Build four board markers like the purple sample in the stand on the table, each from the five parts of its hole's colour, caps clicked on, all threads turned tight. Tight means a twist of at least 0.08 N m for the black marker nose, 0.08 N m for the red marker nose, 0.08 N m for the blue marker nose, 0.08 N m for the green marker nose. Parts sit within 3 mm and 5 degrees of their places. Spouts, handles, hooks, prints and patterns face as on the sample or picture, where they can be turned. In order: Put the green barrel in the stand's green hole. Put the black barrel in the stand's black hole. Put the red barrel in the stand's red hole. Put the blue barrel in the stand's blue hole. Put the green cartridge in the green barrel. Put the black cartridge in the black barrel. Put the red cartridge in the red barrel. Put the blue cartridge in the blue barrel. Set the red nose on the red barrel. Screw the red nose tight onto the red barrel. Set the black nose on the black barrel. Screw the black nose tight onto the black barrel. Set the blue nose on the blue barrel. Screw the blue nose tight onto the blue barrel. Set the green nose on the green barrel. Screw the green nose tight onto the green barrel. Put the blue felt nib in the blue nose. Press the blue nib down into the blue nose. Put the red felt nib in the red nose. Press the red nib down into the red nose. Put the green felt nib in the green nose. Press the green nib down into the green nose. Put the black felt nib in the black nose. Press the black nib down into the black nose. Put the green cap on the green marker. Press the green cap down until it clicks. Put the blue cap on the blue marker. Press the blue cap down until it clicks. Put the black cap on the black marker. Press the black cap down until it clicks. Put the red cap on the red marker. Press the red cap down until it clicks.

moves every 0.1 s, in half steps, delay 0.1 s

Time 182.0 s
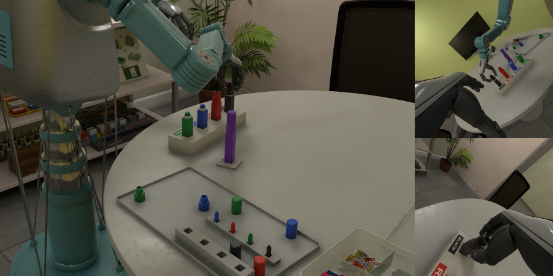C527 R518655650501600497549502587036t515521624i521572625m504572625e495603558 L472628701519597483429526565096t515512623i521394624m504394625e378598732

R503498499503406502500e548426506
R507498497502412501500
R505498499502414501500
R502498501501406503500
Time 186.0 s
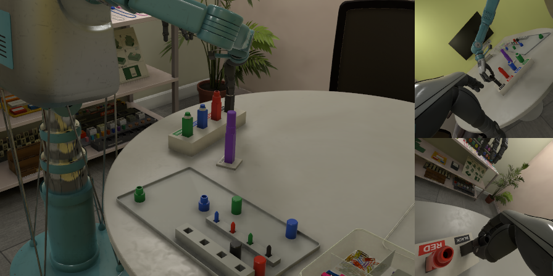C527 R518655650500600499507501600020t515529624i521564625m504564625e506581560 L472628701519597483429526565096t515512623i521394624m504394625e378598732

R499500502500572500500
R502500501500578500500
R502500504501582498500
R502500504501592498500
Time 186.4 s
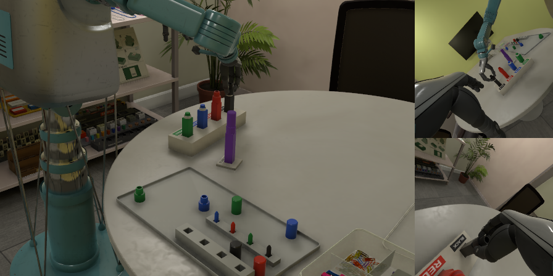C527 R518655650500600499558501581020t515529624i521564625m504564625e505586560 L472628701519597483429526565096t515512623i521394624m504394625e378598732

R503500502501606498500
R504500500500612500500
R502500501500612500500e490558585
R502500501498596499500
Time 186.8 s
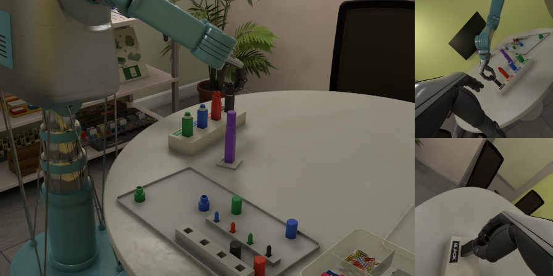C527 R518655650499600501599501517020t515529624i521564625m504564625e503598573 L472628701519597483429526565096t515512623i521394624m504394625e378598732

R500500500498576499500
R500500500498546499500
hold
hold
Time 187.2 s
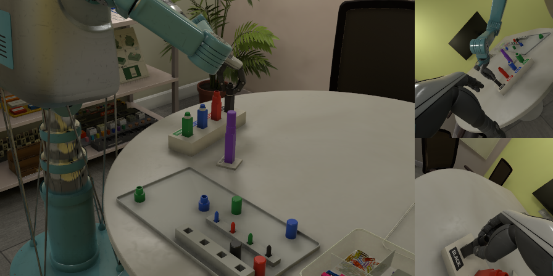C527 R519655651500600501598500480020t515529624i521564625m504564625e501604582 L472628701519597483429526565096t515512623i521394624m504394625e378598732

R500500500
Rt502511497i500493498
R500500500500496500500t501504499i500497499m500499499
R500500500500492500500t500499500i500501500m500501500
R500500500500486500500t500499500
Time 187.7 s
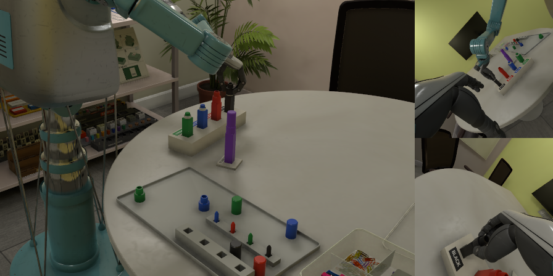C527 R518655651500600500599500483022t515528624i521566625m504565625e501603582 L472628701519597483429526565096t515512623i521394624m504394625e378598732

R500500500500478500500t500498500i500502500m500502500
R501500498500458500500t500498500i500502500m500503500
R498500499500436500500t500495500i500505500m500506500e515464446
R498500499500412500500
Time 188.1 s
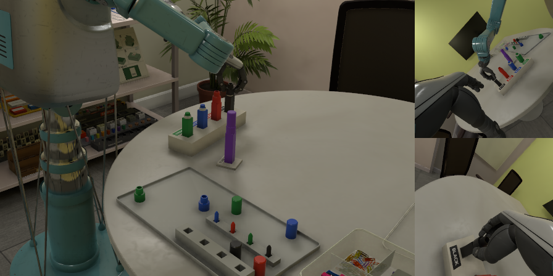C527 R518655650500600500599500513029t515525624i521569625m504568625e503599574 L472628701519597483429526565096t515512623i521394624m504394625e378598732

R498500499499396502500
R498500499499390502500
R498500499502390501500i500501500
R501498498502404501500e511442471
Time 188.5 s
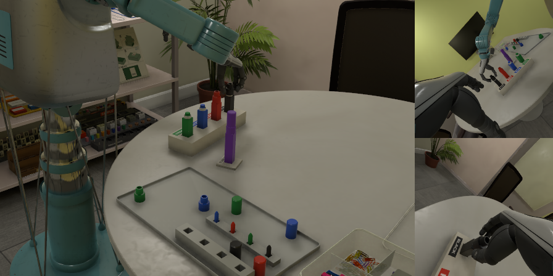C527 R518655650500600499561501579035t515522624i521572625m504572625e504588560 L472628701519597483429526565096t515512623i521394624m504394625e378598732

R503498499502422501500e518440494
R502498501502432501500e520444510
R500500500502436501500e520450521
R504498498500440500500
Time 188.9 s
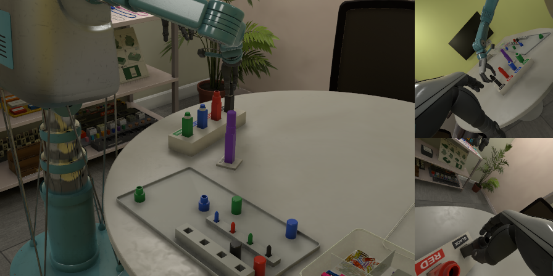C527 R518655650500600500506500600035t515522624i521572625m504572625e508576562 L472628701519597483429526565096t515512623i521394624m504394625e378598732

R503498499500444500500
R498502499499444502500
R498500499499436502500
R497500501500418500500
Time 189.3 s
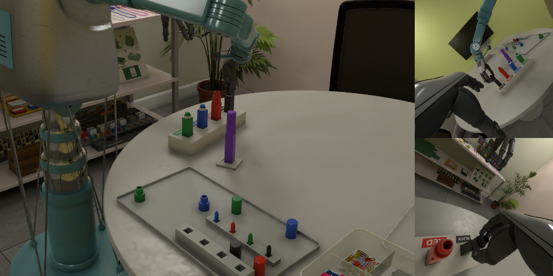C527 R519655650500600499462501593035t515522624i521572625m504572625e509577566 L472628701519597483429526565096t515512623i521394624m504394625e378598732

R499500502502404501500
R500500500502394501500
R500500500500388500500e504514605
R500500500500386500500
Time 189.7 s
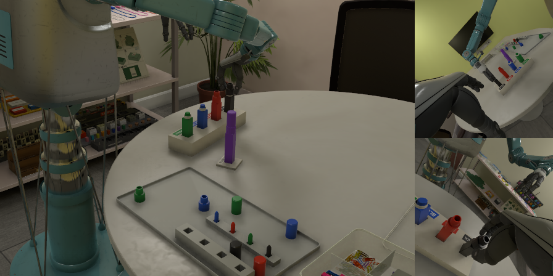C527 R518655650500600500412499548035t515522624i521572625m504572625e511582583 L472628701519597483429526565096t515512623i521394624m504394625e378598732

R502500501498386499500
R502500501498384499500e483498612
R502500501499384497500
R503500499499386497500
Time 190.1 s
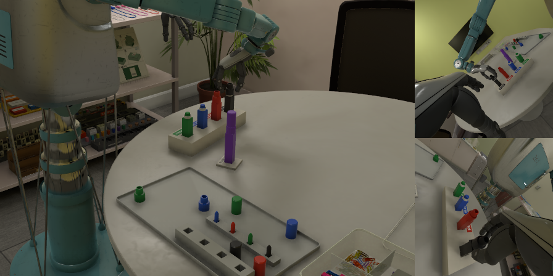C527 R518655650499600501406499467035t515522624i521572625m504572625e508582606 L472628701519597483429526565096t515512623i521394624m504394625e378598732

R503500499499388497500
R503500499499406497500e491484537
R502500501499430497500
R503500499499460497500
